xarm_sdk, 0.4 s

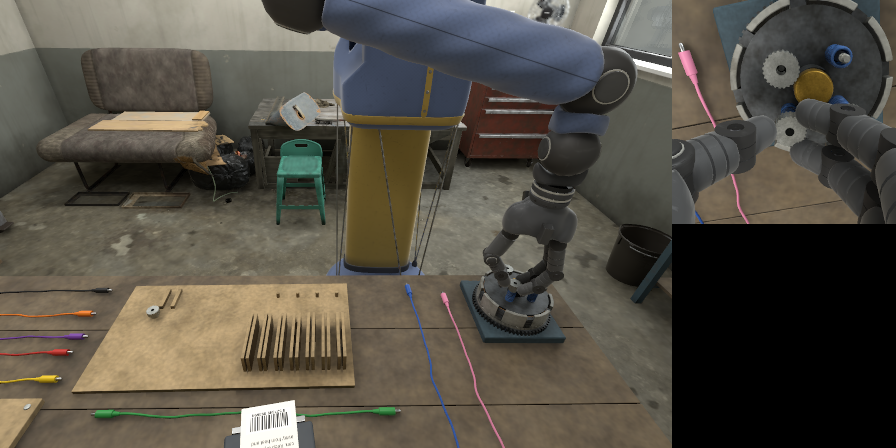R 732 148 117, 1 0 -100, 22 98 0, 11, tips 0 -17 176, 15 17 178, -15 16 177. Base. Camera 1229 -190 579, -82 -1 -57, -2 100 1
arm.set_servo_cartesian([731.9, 147.5, 116.8, -179.8, 0.5, 167.2])
arm.set_gripper_position(60)
arm.move_thumb(0.0, -16.9, 175.7)
arm.move_index(15.2, 17.3, 177.8)
arm.move_middle(-15.2, 15.6, 177.4)
base.move(0.0, 0.0, 0.0)

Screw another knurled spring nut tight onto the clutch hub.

arm.set_servo_cartesian([730.2, 147.5, 115.8, -180.4, 0.3, 126.5])
arm.set_gripper_position(0)
arm.move_thumb(0.0, -11.5, 173.6)
arm.move_index(15.2, 12.5, 176.1)
arm.move_middle(-15.2, 8.0, 174.5)
